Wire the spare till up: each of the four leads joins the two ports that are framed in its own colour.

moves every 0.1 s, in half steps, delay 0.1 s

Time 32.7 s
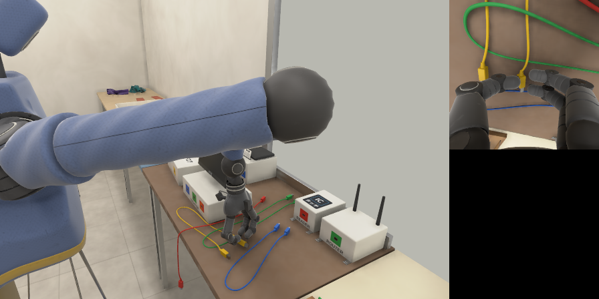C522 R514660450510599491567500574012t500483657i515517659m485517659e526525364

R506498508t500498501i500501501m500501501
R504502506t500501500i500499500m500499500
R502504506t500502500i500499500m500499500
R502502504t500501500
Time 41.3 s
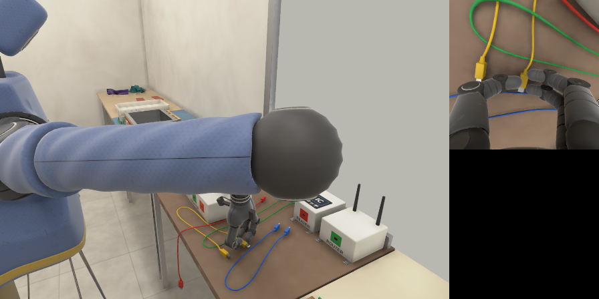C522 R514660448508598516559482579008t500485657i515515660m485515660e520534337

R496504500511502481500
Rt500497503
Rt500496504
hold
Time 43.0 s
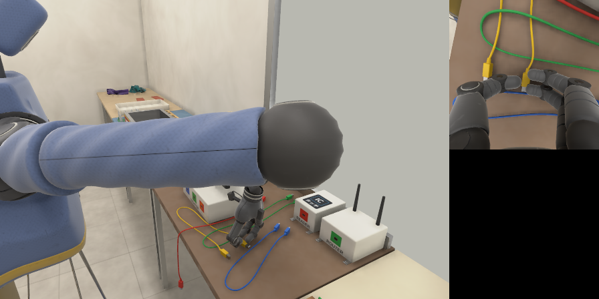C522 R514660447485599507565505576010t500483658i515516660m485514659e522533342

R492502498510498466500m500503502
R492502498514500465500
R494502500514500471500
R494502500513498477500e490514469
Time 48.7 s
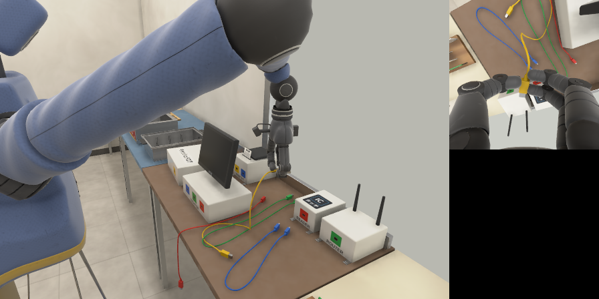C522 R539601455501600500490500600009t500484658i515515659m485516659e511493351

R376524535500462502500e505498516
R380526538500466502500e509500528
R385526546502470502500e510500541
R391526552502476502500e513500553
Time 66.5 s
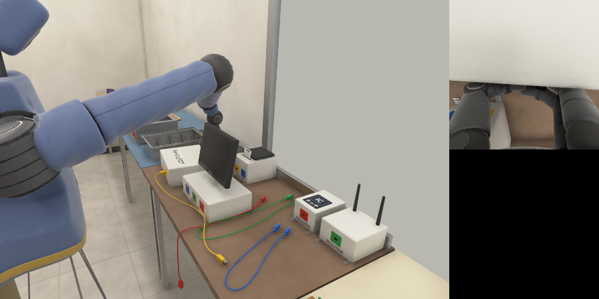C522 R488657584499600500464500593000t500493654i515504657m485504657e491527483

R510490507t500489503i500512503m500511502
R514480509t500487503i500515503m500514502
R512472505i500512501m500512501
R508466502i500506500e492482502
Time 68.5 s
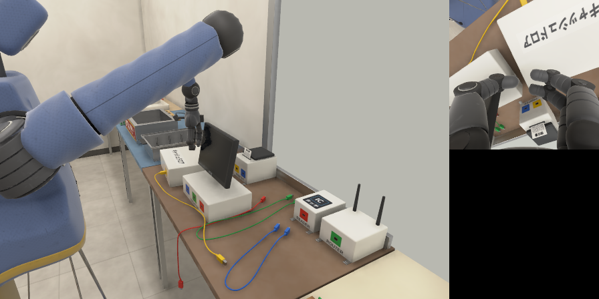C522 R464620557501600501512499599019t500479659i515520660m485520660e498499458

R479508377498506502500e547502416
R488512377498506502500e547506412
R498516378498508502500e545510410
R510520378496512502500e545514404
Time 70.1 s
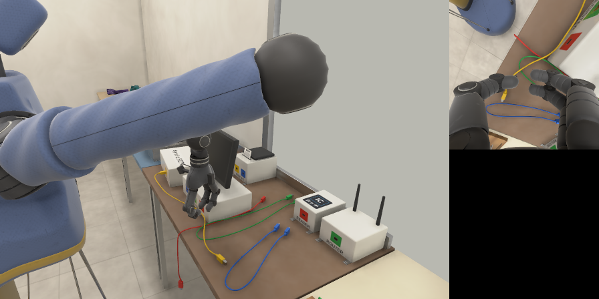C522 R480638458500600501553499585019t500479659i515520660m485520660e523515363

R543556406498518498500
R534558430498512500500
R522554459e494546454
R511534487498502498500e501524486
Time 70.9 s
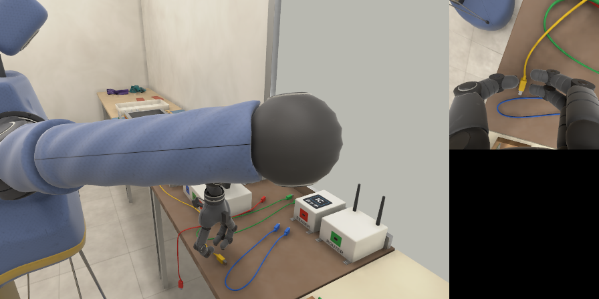C522 R492656433500600500565500576019t500479659i515520660m485520660e520530338

hold
hold
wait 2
R498496504
hold
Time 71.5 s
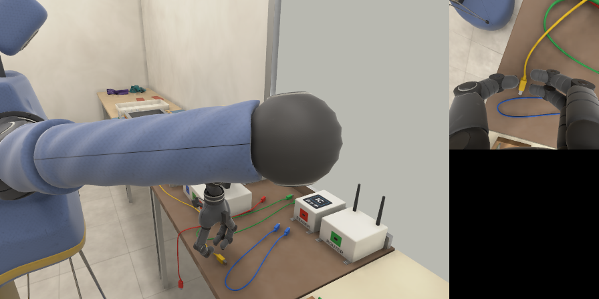C522 R492656433500600500565500576019t500479659i515520660m485520660e520530338

hold
hold
R509508490500512500500
R519518481500524498500
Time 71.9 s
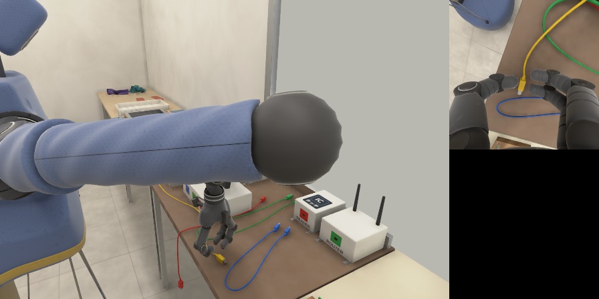C522 R492656434500600500565500576019t500479659i515520660m485520660e520529339

R515520487494520494500
R506516498491508489500
R503506510490500491500
R503498510492500494500
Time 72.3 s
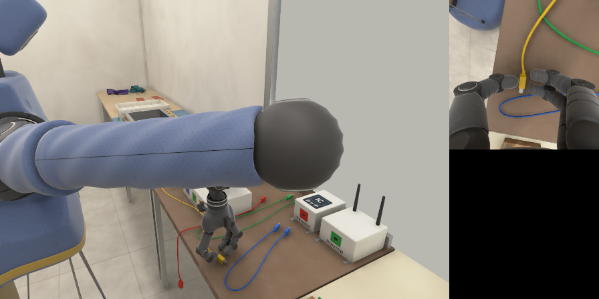C522 R496660431503600497574500568019t500479659i515520660m485520660e522531341

R504494506494500494500
R504496504494500494500t500502500i500498500m500498500
R504496506494500496500t500501499
R504494508496500496500t500503500i500497500m500497500
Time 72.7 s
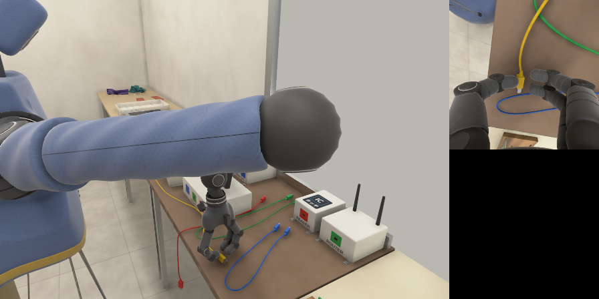C522 R497660433508599492574500568018t500479659i515519660m485519660e524530348

R504494506t500501500i500499500m500499500
R504496504t500502499i500498499m500498499
R504496504t500501500i500499500m500499500e498496504
R506498506t500501500
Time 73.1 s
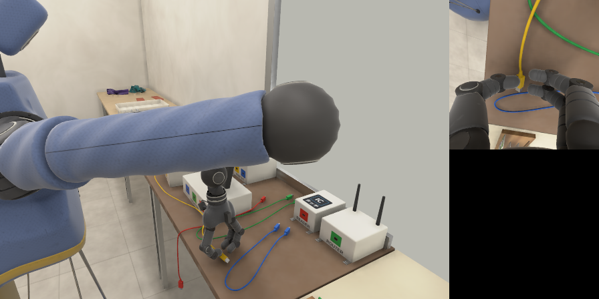C522 R499660434509599490574500568014t500481658i515517660m485517660e524529352

R506500508t500502501i500497501m500497501
R504504506t500501500i500499500m500499500
R502502504t500503499i500498499m500498499
Rt500500499i500499500m500499500
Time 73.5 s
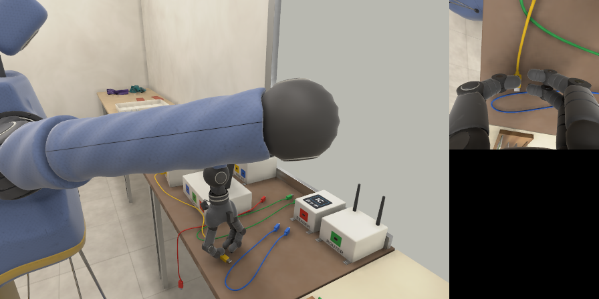C522 R500660435509599490573500568010t500483659i515515660m485515660e525528353

Rt500501499i500498499m500498499
Rt500503499i500497499m500497499
Rt500501501i500499500m500499500
hold
Ri500501501m500501501
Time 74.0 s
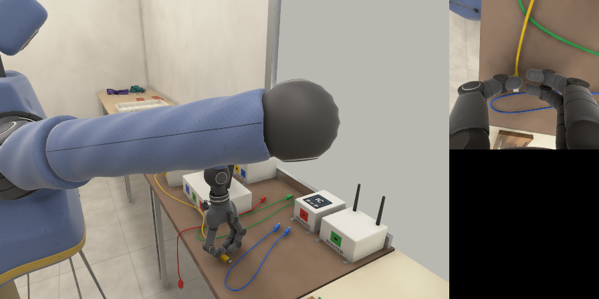C522 R501660435509599490574500568006t500485658i515513660m485513660e525528353

hold
Rt500500501
hold
hold
hold
R498498500
Rt500499501
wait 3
R500496502504496504500t500497501i500502500m500502500
R500494502508490506500t500492501i500506500m500506500
R494494494508486508500t500493500
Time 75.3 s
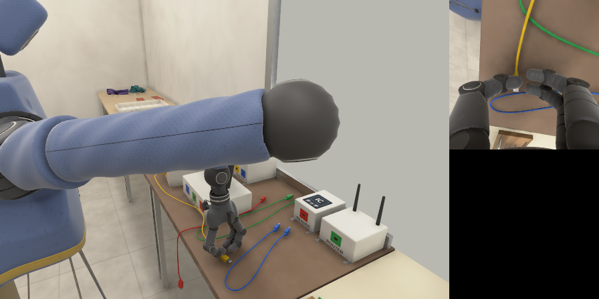C522 R501660435508599491573500569007t500485659i515514660m485514660e524528351

R487496487508482508500t500497499
R483498485508482506500
R483500485506482506500
R489506489504484506500
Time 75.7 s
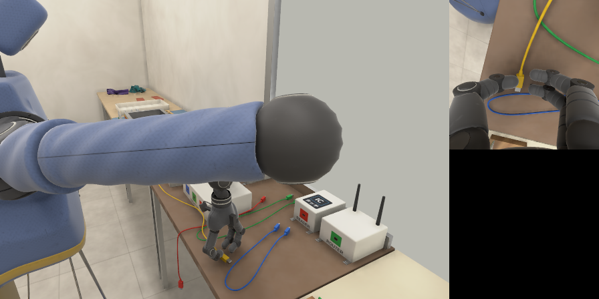C522 R499660433503600498564500577018t500479659i515519660m485519660e521531341

R496512494504488504500
R500516498
R500514500
R498508500
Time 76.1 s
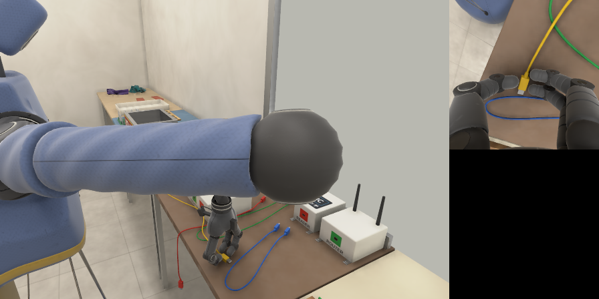C522 R498662432500600501557499582018t500479658i515519660m485519660e520534335

hold
Rt500505500i500496500m500496500
Rt500506500i500495500m500495500
hold
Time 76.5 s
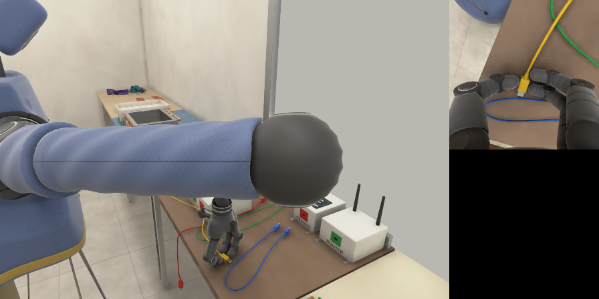C522 R498664432500600501557499582016t500480658i515518660m485518660e520535335

Rt500501500i500499500m500499500
Rt500504498i500496498m500496498
Rt500508496i500494497m500493497
Rt500508495i500493496m500493496
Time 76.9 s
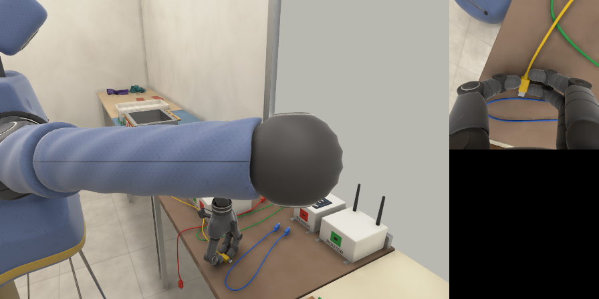C522 R498664432500600501557499582011t500483658i515516660m485516660e520535335

Rt500508496i500493497
Rm500493497
hold
hold
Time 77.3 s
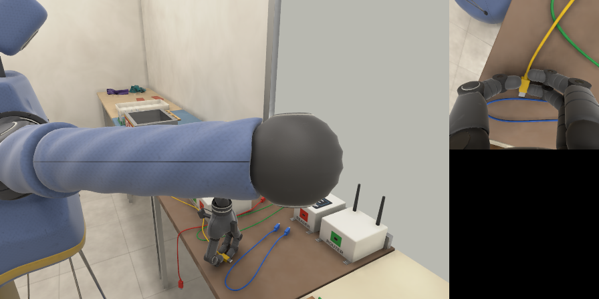C522 R498664432500600500557499582009t500484658i515515659m485516660e520535335

R496472506e496482500
R489446515500498500500e494464504
R474426543500494500500
R456424572498490500500
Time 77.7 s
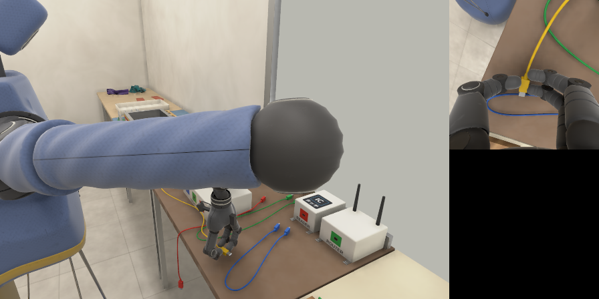C522 R497657434500600501556499583009t500484658i515515659m485516660e520531336

R447428595498488500500e520440607
R442440603500488500500e518448615
R442450605500488500500e514454619
R442456605500488500500e510460619
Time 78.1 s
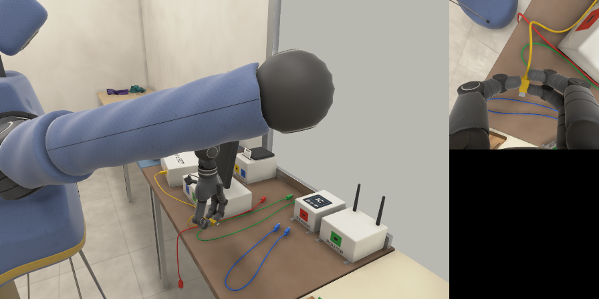C522 R486643453501600500549499587009t500484658i515515659m485516660e523518358

R444462609502486500500e502466622
R444464609502486502500e494468620
R446468613500488502500e492474622
R446470615500488500500e488480622
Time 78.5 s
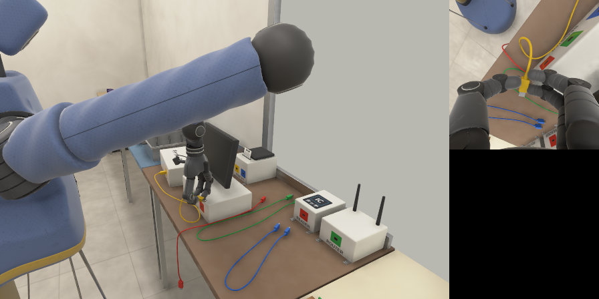C522 R475635476501600500540500591009t500484658i515515659m485516660e523509387

R448474617502488500500e482484617
R452474618502490500500e476484613
R456476620502490500500e470488611
R459478622502490498500e466492608
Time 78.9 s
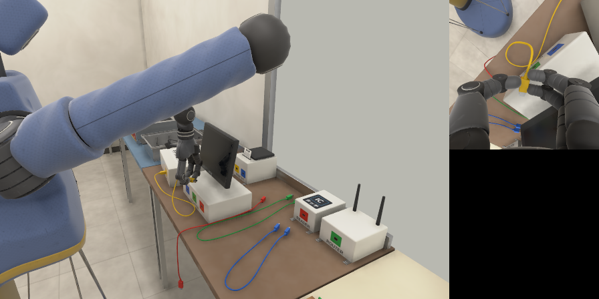C522 R465630502501600500533500594009t500484658i515515659m485516660e519504415

R465480622502490498500e465496602
R471482623502492500500e463498598
R481486623502494500500e463502590
R494488622502494498500e461504586
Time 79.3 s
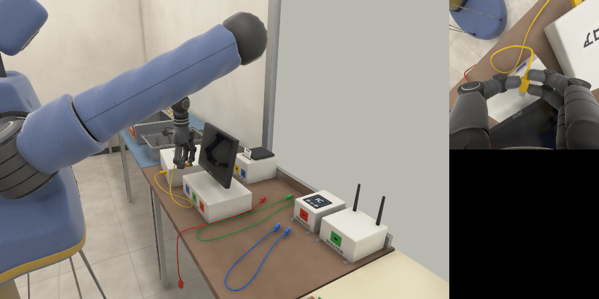C522 R458626528501600500527500596009t500484658i515515659m485516660e510502438

R508492617502494498500e462508578
R522494613504494498500e464510570
R540500608504494498500e469514562
R559504603504490498500e471516557
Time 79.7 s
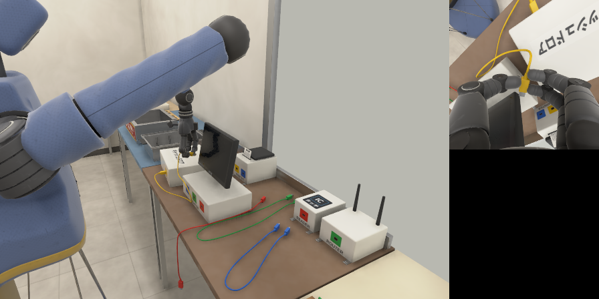C522 R461625553502600500522500597009t500484658i515515659m485516660e501502456

R577512588502482498500e478518545
R592516571502472496500e484520533
R606526544502462496500e497518514
R611536516504452498500e510518499
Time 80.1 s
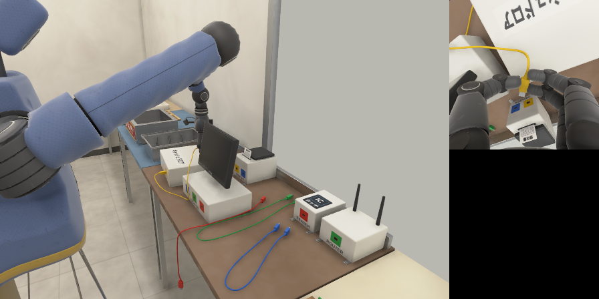C522 R478628571502600501506499600009t500484658i515515659m485516660e495505467

R607548492504442498500
R598562473502434498500
R572572466502436498500
R544576468502444498500e521526489
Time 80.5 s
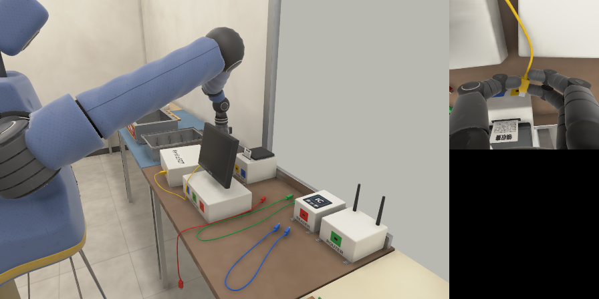C522 R499640569501600502463498593009t500484658i515515659m485516660e498509466

R521566477502462498500
R507552488500480498500
R500530496
R498508500500498498500
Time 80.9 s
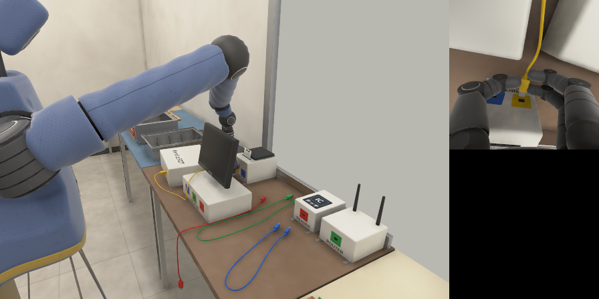C522 R503653565500600503443498582009t500484658i515515659m485516660e501514464

hold
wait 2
R498498500
hold
hold
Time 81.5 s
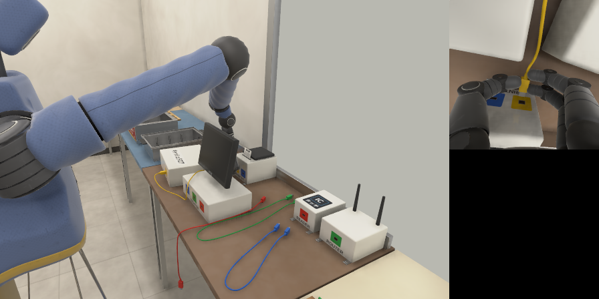C522 R503654565501600503442498581009t500484658i515515659m485516660e502515464

hold
R504496508500502500500
R509496515
R509498515498502498500
R510498509
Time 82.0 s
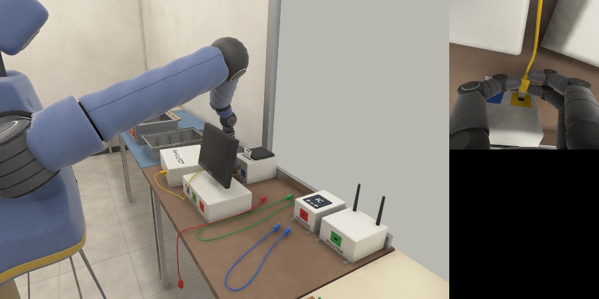C522 R505654567501600503443498582009t500484658i515515659m485516660e501515465

R504498504
hold
R500498502
R502498504
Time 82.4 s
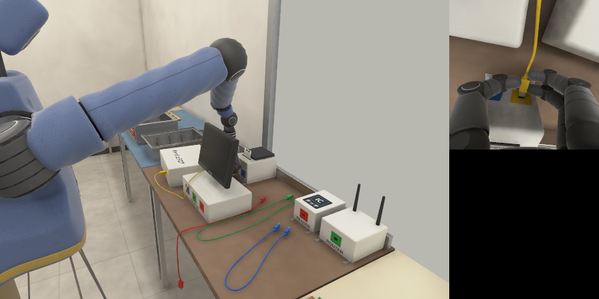C522 R506654567502600503443499582009t500484658i515515659m485516660e500516467

R504498504
R504498504
R502498502
R502498502
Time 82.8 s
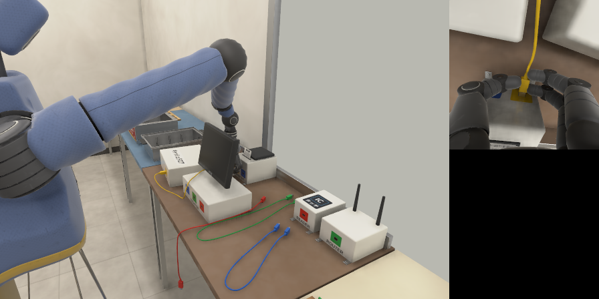C522 R507654568502600503443499582009t500484658i515515659m485516660e500516467

hold
hold
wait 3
Rt500515491i500488494m500487493
R500496502t500522485i500482490m500480489
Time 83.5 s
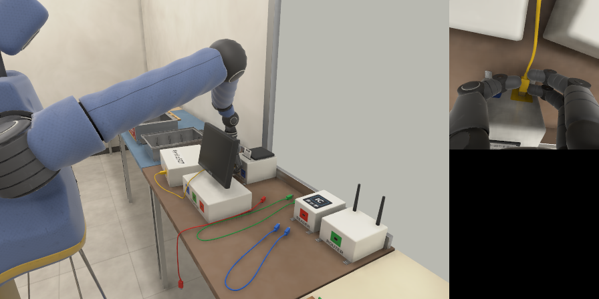C522 R508654568502600503443499582009t500484658i515514659m485516660e500517467

R502496502t500524482i500480488m500478487
R504496504t500525482
R508496504
R510496507
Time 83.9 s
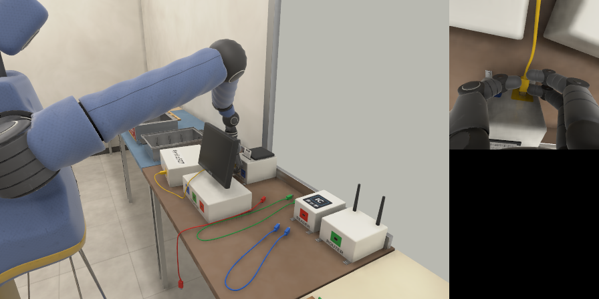C522 R508654568502600502443499582007t500485658i515513659m485516660e500517467

R510496507i500481489m500477487
R508494506e493502510
R512494509
R514496509
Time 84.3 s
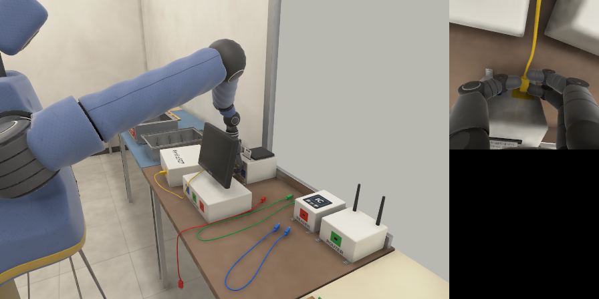C522 R509654569502600502443499582007t500485659i515512658m485516660e500517468

R516496509
R515496511
R512496509
hold
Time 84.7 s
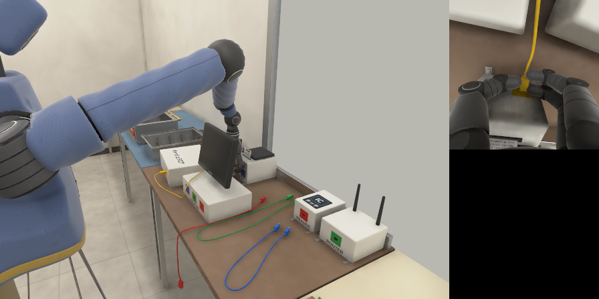C522 R510654569502600502443499582007t500485659i515512658m485516660e499517469

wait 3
R504496504
R498498502
R494498500
R492498500
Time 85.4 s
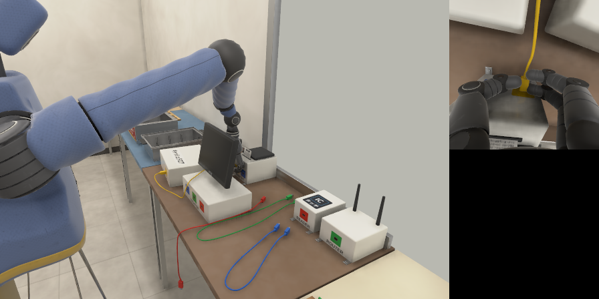C522 R510654569502600503443499582007t500485659i515512658m485516660e500517468

hold
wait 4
Rt500523484i500483491m500479488
Rt500512492i500493496m500489494
Rt500498498i500505500m500501498
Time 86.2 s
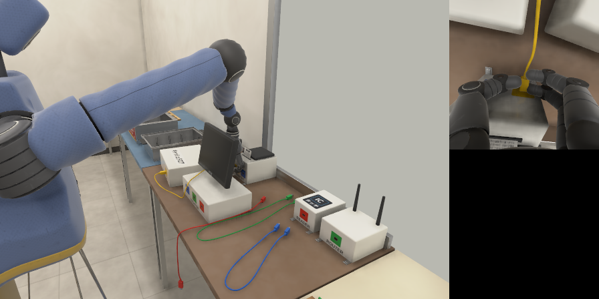C522 R510654569502600503443499582007t500485659i515512658m485516660e500517468

Rt500492501i500509502m500506500
Rt500492500i500510502m500507500
Rt500493500
Rt500498500i500502500m500502500
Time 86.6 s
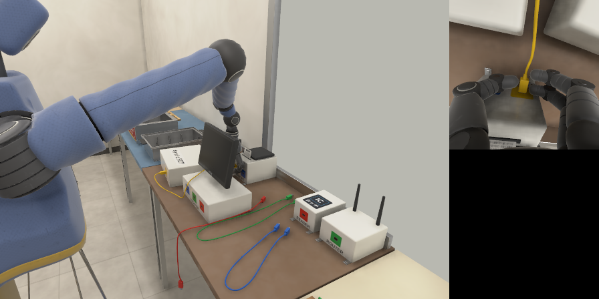C522 R509654569502600503443499582022t500477659i515521660m485521660e500517468

Rt500501500
R498498500m500499500
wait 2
R496498500498500502500
R494498500496502504500
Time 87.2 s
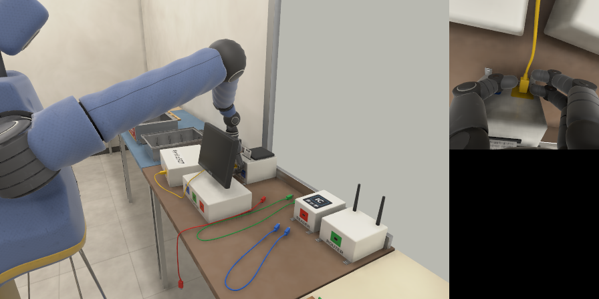C522 R509654569502600503443499582022t500477659i515522660m485522660e500517468

R494498500496502502500
hold
R496496500
hold
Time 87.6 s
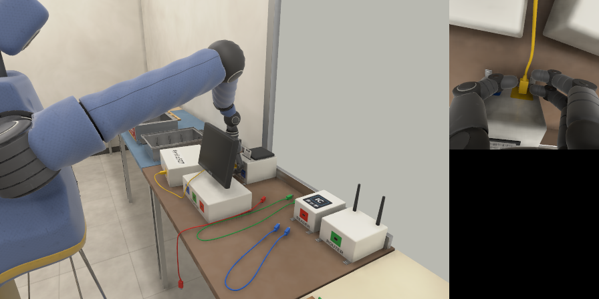C522 R509654569500600500444500583022t500477659i515522660m485521660e499517469

Rt500504500i500496500m500496500
Ri500495500m500495500
Rt500504500i500495500m500495500
Rt500503500i500495500m500495500
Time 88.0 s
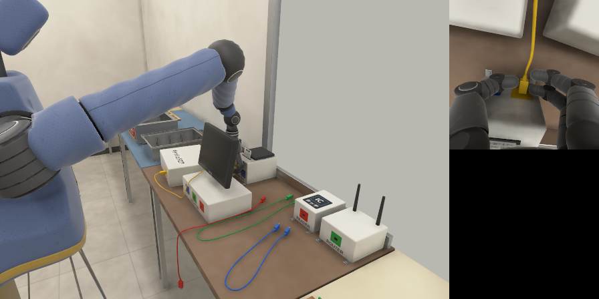C522 R509654569500600500444500583017t500480659i515519660m485519660e499517469

Rt500503500i500495500m500495500
Rt500498500i500495500m500500499
R498498500i500495500
Ri500495500m500500499
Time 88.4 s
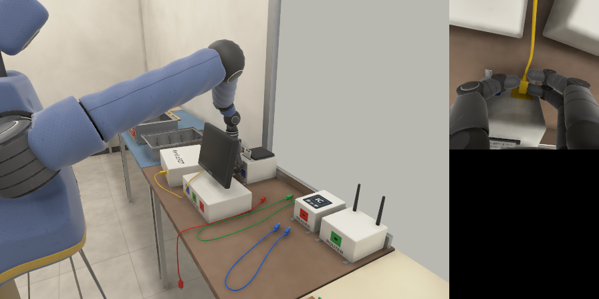C522 R509654569500600500444500583011t500481659i515513660m485516661e499517469

Ri500495500
Rt500506498i500496498m500496499
Rt500516491i500489493m500488494
Rt500525484i500482487m500481489
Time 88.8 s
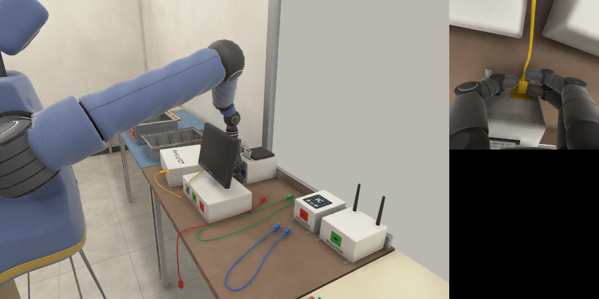C522 R509654569500600500444500583011t500480659i515510661m485516660e499517469

Rt500521487i500483489m500483491
Rt500518489i500485491m500485492
Rt500520487i500483490m500483491
Rt500521487
Rt500520488i500484491
Rt500523484i500481488m500480489
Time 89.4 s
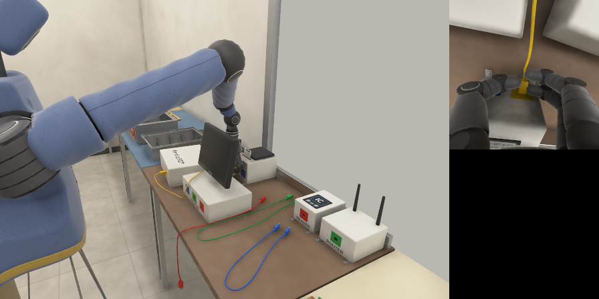C522 R509654569500600501444500583007t500484658i515510660m485515660e499517469

R500498502t500525482i500478486m500478487
R504498502
R506496504
R508496504
R512496507
hold
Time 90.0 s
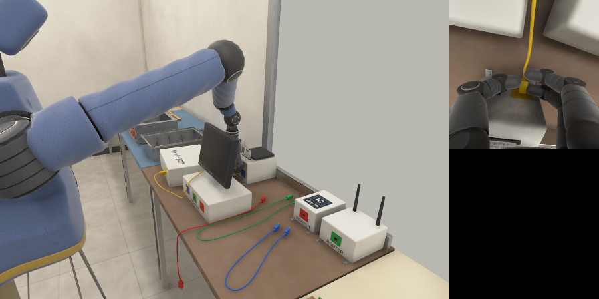C522 R509654569500600500444500583006t500484658i515509660m485515660e499517469

R514496507
hold
hold
hold
hold
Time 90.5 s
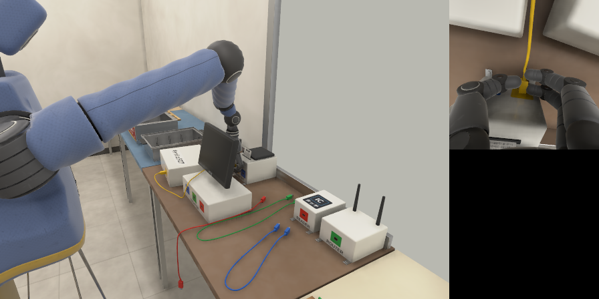C522 R509654569500600500444500583006t500484659i515510660m485515660e499518470

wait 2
R506498502
R498498500
R496498500
R494498498
R494498498
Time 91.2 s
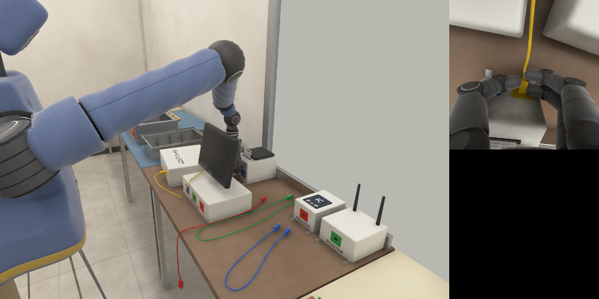C522 R509654569500600501444500583006t500484658i515509659m485515660e499517469

hold
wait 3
Rt500523484i500481489m500480489
Rt500512491i500493494m500490494
Rt500499499i500507500m500502499
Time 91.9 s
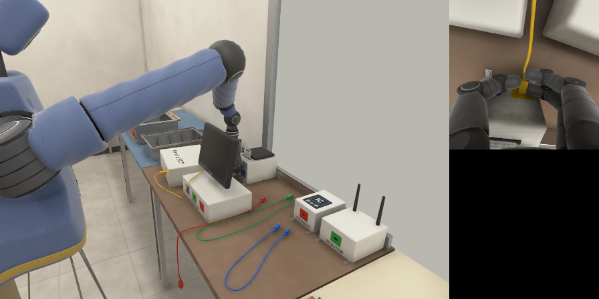C522 R509654569500600501444500583006t500484659i515509660m485515660e499517469

Rt500493500i500512500m500507500
Rt500493501i500512501m500507501
Rt500494501m500506501
Rt500498500i500503500m500502500
